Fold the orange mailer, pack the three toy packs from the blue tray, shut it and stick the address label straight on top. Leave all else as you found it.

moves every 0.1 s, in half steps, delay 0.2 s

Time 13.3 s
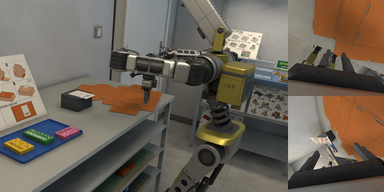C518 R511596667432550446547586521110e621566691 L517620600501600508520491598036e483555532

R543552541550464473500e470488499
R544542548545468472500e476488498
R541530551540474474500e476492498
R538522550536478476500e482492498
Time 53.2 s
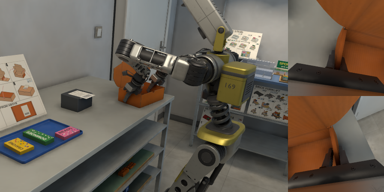C518 R523626670459587526559503580019e607567689 L488630624463589527559500581009e488547550

hold
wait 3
R505510509
R505500509
R505500507
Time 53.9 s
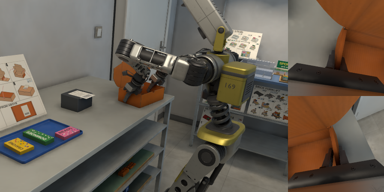C518 R523626670459587527559503580019e608566689 L488630624463589527559500581009e488547550

hold
hold
hold
R498506501499500498508
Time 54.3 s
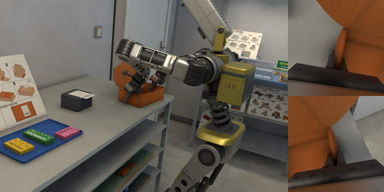C518 R523626671461588528560500580009e607566689 L489630624463589527559500581009e488547550

R498512501e496496500
R498520501
R498528501
R498534501
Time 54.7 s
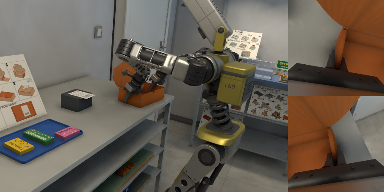C518 R523627671461588529559500581010e607565689 L489630624463589527559500581009e488547550

R498534501499500498508
R500532500
R498532501
R498532501
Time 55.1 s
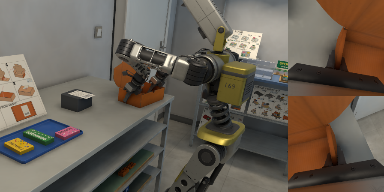C518 R523630671462588528559500581010e606567689 L489630624463589527559500581009e488547550

R498532501
hold
R498532501501502502500
hold
